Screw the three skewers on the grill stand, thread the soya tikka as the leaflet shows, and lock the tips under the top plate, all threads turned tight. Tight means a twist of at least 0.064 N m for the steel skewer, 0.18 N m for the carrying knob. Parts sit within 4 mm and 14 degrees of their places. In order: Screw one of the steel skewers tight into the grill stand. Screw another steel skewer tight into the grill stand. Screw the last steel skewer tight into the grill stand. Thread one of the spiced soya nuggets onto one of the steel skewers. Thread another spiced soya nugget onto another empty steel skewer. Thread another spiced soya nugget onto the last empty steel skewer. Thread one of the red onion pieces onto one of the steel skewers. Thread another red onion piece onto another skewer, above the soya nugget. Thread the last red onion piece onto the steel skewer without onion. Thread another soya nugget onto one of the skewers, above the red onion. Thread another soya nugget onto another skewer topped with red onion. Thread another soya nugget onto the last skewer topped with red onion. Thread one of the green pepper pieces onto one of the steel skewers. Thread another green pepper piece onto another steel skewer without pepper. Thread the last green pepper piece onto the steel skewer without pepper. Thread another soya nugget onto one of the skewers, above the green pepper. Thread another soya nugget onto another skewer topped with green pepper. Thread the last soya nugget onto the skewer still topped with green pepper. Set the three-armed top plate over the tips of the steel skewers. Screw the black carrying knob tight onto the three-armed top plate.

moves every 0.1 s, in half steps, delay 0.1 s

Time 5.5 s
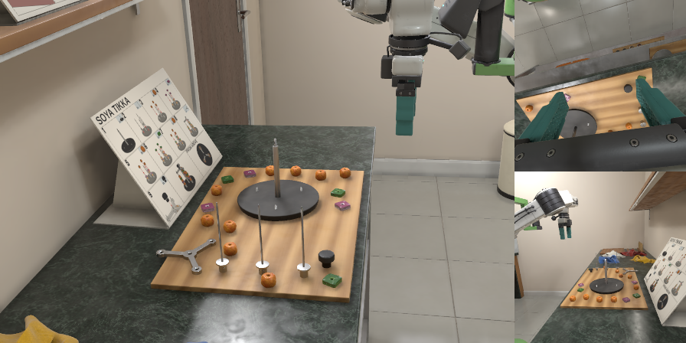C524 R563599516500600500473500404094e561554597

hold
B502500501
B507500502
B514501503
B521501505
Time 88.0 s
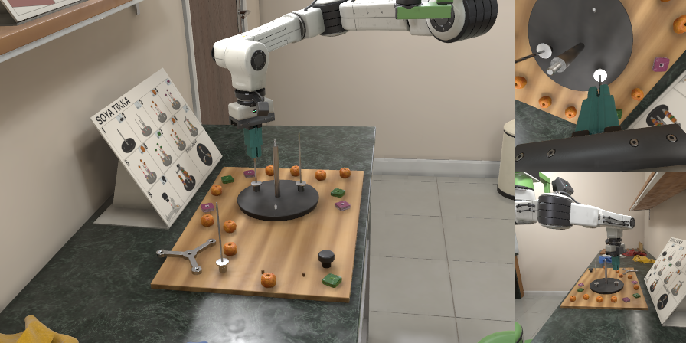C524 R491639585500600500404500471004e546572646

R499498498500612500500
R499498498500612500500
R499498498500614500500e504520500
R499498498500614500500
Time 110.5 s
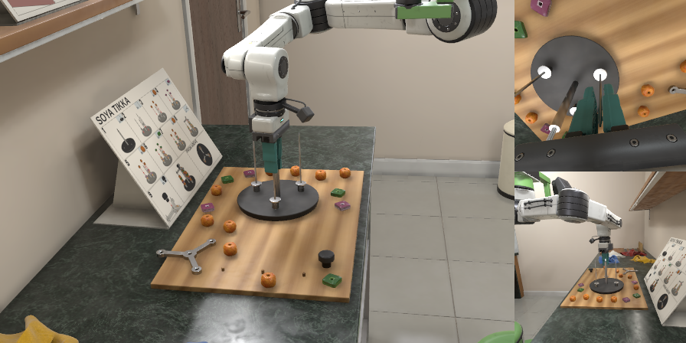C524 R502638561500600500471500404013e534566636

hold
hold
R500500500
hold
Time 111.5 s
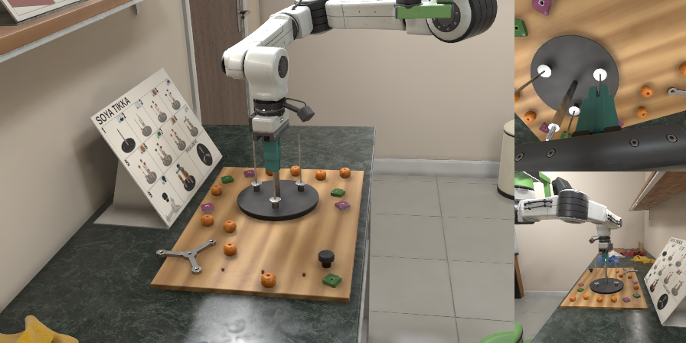C524 R502638561500600500447500415003e534567636

R500500500500610500500
R500500500500612500500e502518499
R500500500500614500500
R500500500500614500500
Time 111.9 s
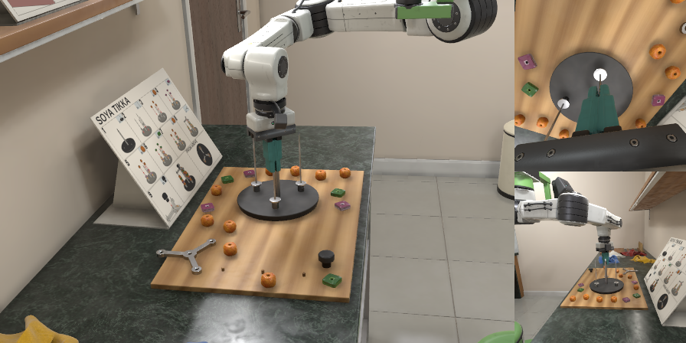C524 R502638561500600500402500480003e534570636

R500500500500612500500
R500500500500612500500e504524500
R500500500500612500500
R499500498500614500500
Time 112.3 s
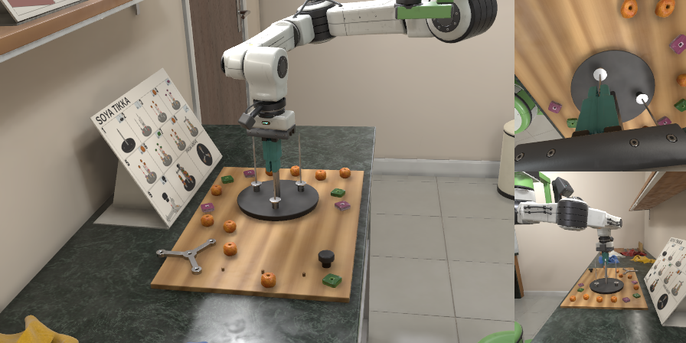C524 R502638561500600500418500558003e535574636

R499500498500614500500
R500500500500612500500
R500500500501612502500
R500500500501612502500e506528499
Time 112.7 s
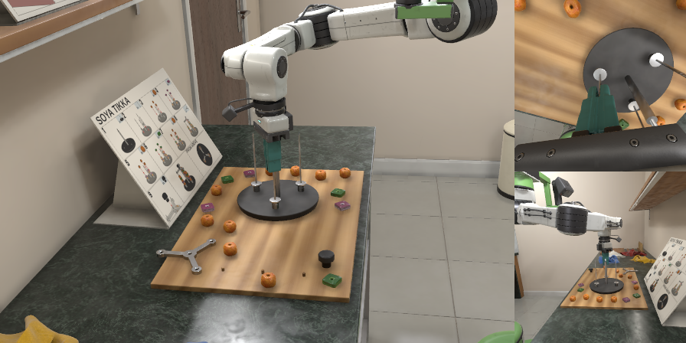C524 R502638561501600500487500599003e536577636

R500500500500614500500
R500500500500614500500
R500500500500612500500
R500500500500612500500
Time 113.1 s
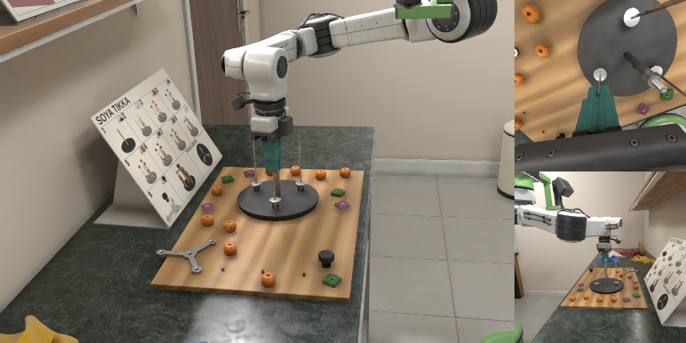C524 R502638561500600500564500577004e537583635

R500500500500614500500
R500502500500614500500
R500502500500612500500e507534492
R500502500500608500500
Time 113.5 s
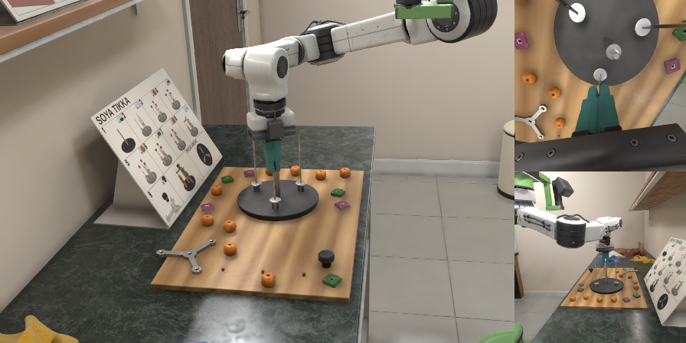C524 R502638561500600500600500505004e538588634

R500502500500590500500
R500502500500566500510e510540489
R500502500500536500509
hold
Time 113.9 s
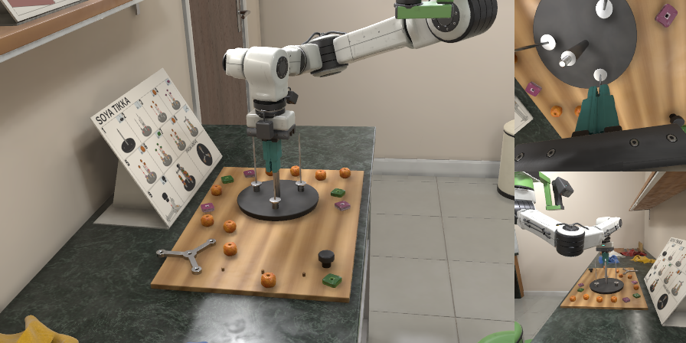C524 R502638561500600500590500457004e540595632

R500502500500502500500
hold
hold
R500498500500494500500
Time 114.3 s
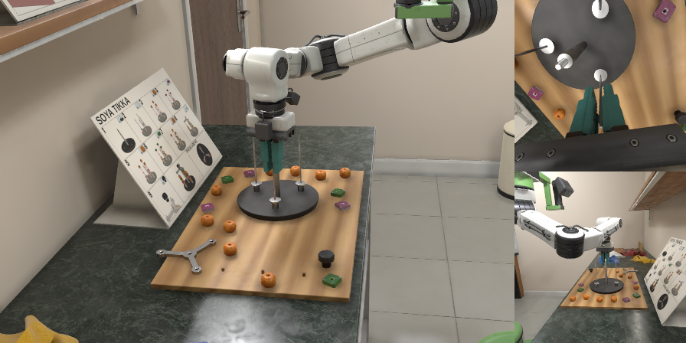C524 R502639561500600500590500456013e540595632

R500498500500472500500
R500498500500444500500e497490504
R500498500500416500500
R502500499500398500500
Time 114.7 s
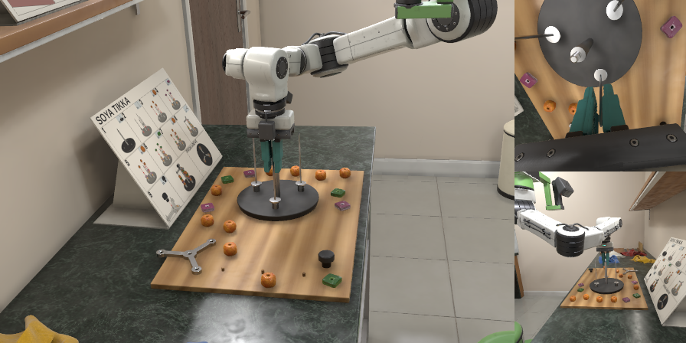C524 R502638561500600500600500492013e539593633

R502500499500390500500
R500500500500388500500
R500498500500388500500
R500498500499386498500
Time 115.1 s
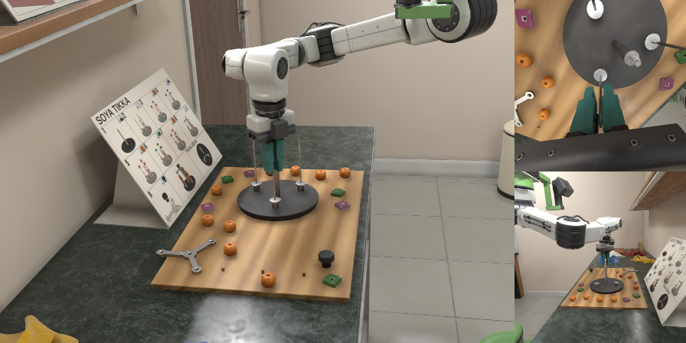C524 R502638561500600500575500566013e538586635

R500500500499386498500e495478504
R500500500500388500500
R502500499498388501500
R500498500500388500500
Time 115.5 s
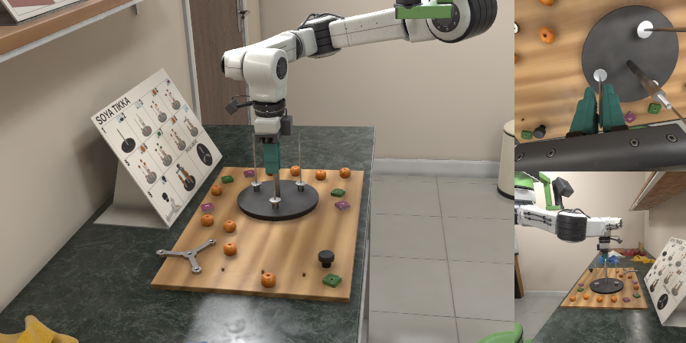C524 R502639561500600500502500600013e536580635

R500498500500388500500
R500498500500386500500e496482500
R502500499500386500500
R500500500500388500500
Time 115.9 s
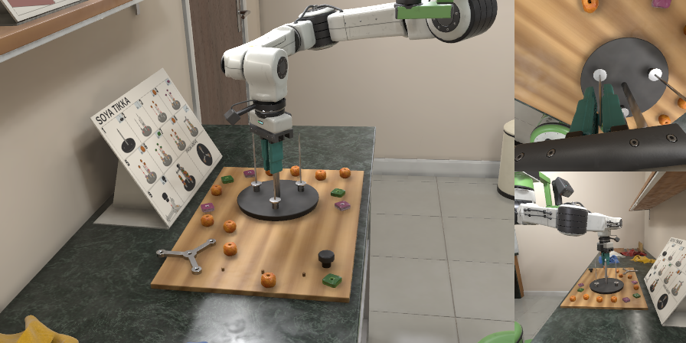C524 R502639561500600501436500576013e535577636

R500498500500388500500
R500500500500386500500
R500500500499386498500e498488501
R500498500499388498500
